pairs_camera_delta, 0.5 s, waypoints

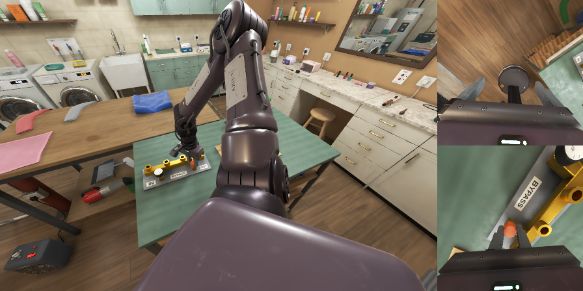R -124 86 715, 0 73 69, -87 -34 35, 27. L -425 229 165, 0 72 69, 34 -65 68, 110. Base. Head -70 44. Camera 615, 0 -72 -69

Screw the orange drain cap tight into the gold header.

R: position x=+0 y=+0 z=+0 rotation rx=-0.3 ry=+44.2 rz=+42.3 grip=-27 | L: position x=+1 y=+0 z=+0 rotation rx=+0.1 ry=+0.0 rz=+0.0 | base forward=+0 left=+0 turn_left=+0.0
